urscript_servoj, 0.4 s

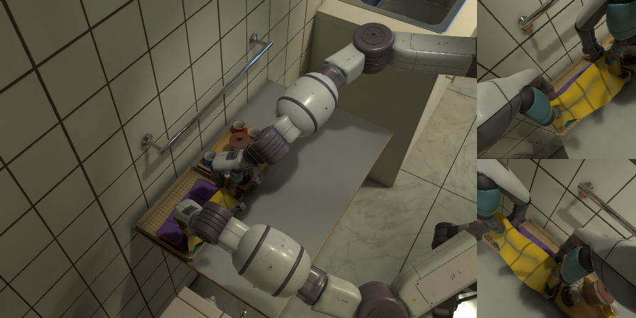R joints 114 0 -100 70 -129 69 -98, 860 233 121, 5 0 -100, 100 -1 5, 0, tips 22 51 152, 30 70 154, 6 68 153. L joints 73 41 -26 74 61 -69 -18, 897 408 105, 5 -2 -100, -90 43 -5, 0, tips 22 -51 151, 30 -70 153, 6 -69 153. Torso joints 445. Base. Camera 507 987 1278, 24 -58 -78, -94 -35 -2
servoj([1.9890, 0.0080, -1.7531, 1.2217, -2.2578, 1.2094, -1.7145]) # right
rq_move(255) # right
set_thumb([0.022, 0.051, 0.152]) # right
set_index([0.030, 0.070, 0.154]) # right
set_middle([0.006, 0.068, 0.153]) # right
servoj([1.2749, 0.7130, -0.4482, 1.2856, 1.0598, -1.1991, -0.3155]) # left
rq_move(255) # left
set_thumb([0.022, -0.051, 0.151]) # left
set_index([0.030, -0.070, 0.153]) # left
set_middle([0.006, -0.069, 0.153]) # left
set_torso([0.445])
set_base([0.000, 0.000, 0.0000])

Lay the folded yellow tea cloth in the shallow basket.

servoj([1.9675, -0.0116, -1.7543, 1.1268, -2.2395, 1.1610, -1.7754]) # right
set_thumb([0.023, 0.058, 0.150]) # right
set_index([0.030, 0.064, 0.152]) # right
servoj([1.3140, 0.6697, -0.4690, 1.2002, 1.0414, -1.1852, -0.3485]) # left
rq_move(254) # left
set_thumb([0.023, -0.057, 0.149]) # left
set_index([0.030, -0.066, 0.152]) # left
set_middle([0.006, -0.068, 0.153]) # left
